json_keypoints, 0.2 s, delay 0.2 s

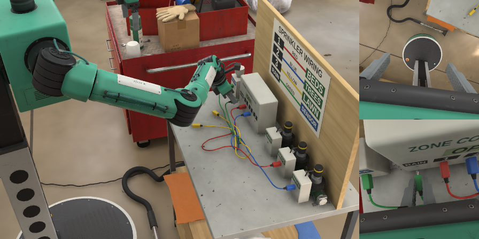R 760 -103 55, 49 -9 -87, -17 -99 1, 13. L 430 123 391, 0 0 -100, 0 -100 0, 110. Base. Camera -29 -1411 1167, 30 72 -62, 91 -41 -4
{"right": {"points": [700.6, -91.9, 159.1, 762.5, -86.7, 55.1, 756.9, -119.0, 55.4]}, "left": {"points": [430.2, 123.3, 511.3, 430.0, 58.5, 391.2, 429.9, 188.5, 391.3]}, "base": [0.0, 0.0, 0.000]}

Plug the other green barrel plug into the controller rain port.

{"right": {"points": [707.2, -94.4, 160.4, 768.0, -95.5, 56.4, 764.6, -115.2, 56.5]}, "left": {"points": [430.4, 123.3, 511.2, 430.1, 58.5, 391.2, 430.0, 188.5, 391.3]}, "base": [0.2, -0.1, 0.000]}
